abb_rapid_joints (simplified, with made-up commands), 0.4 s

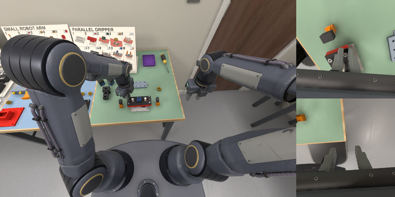R joints 13 1 16 119 -23 63 14, 337 -249 172, 0 0 -100, 0 -100 0, 40. L joints -44 38 -31 106 0 46 80, 428 88 80, 0 0 -100, 89 -46 0, 9. Torso joints 431. Base. Head -4 58. Camera 41 -6 670, 53 -4 -85, -7 -100 0
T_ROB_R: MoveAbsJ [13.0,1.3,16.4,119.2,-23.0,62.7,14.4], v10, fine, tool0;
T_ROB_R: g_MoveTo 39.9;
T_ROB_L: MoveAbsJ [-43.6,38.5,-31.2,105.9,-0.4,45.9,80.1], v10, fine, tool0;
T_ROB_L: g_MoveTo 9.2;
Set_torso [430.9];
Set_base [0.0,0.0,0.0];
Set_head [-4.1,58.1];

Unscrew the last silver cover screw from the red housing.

T_ROB_L: MoveAbsJ [-43.5,38.6,-31.0,105.9,-0.5,45.9,79.8], v10, fine, tool0;
T_ROB_L: g_MoveTo 24.2;
